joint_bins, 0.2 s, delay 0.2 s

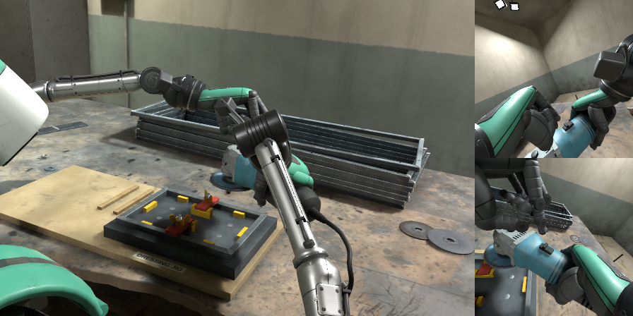R joints 94 45 -48 108 53 -86 69, 650 -140 148, 17 32 -93, 97 -24 9, 19, tips 17 30 121, 20 70 123, 4 58 121, -12 64 120, -28 69 109. L joints 127 29 -89 82 115 -26 4, 674 -93 246, 15 -63 -77, -60 55 -57, 0, tips 21 -44 80, 18 -45 124, 6 -44 74, -10 -40 66, -23 -38 60. Torso joints 75. Base. Camera 6 -509 500, 77 53 -35, 59 -80 7

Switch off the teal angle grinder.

128 128 128 128 128 128 128 10 128 128 128 128 128 128 128 128 128 128 128 128 128 128 128 124 128 127 130 126 131 129 0 128 128 128 128 128 128 128 128 128 128 128 128 128 128 128 128 128 128 128
